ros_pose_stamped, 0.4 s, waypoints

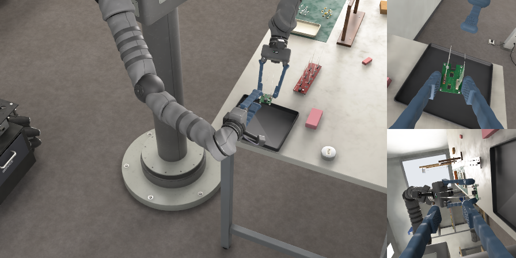R 595 -151 969, -21 97 -11, 2 -11 -99, 38. L 564 -37 905, 33 -72 -62, -91 -42 1, 38. Camera 1344 -1219 2217, -48 49 -73, 74 67 -4
right_pose: {position: {x: 0.5953, y: -0.1513, z: 0.9689}, orientation: {x: -0.740, y: -0.080, z: 0.072, w: 0.664}}
right_gripper: {position: 0.0383}
left_pose: {position: {x: 0.5639, y: -0.0372, z: 0.9049}, orientation: {x: 0.760, y: -0.480, z: 0.366, w: 0.240}}
left_gripper: {position: 0.0375}

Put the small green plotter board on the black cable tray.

right_pose: {position: {x: 0.5980, y: -0.1642, z: 0.9704}, orientation: {x: -0.741, y: -0.080, z: 0.072, w: 0.663}}
left_pose: {position: {x: 0.5672, y: -0.0765, z: 0.8470}, orientation: {x: 0.812, y: -0.456, z: 0.317, w: 0.179}}
left_gripper: {position: 0.0000}
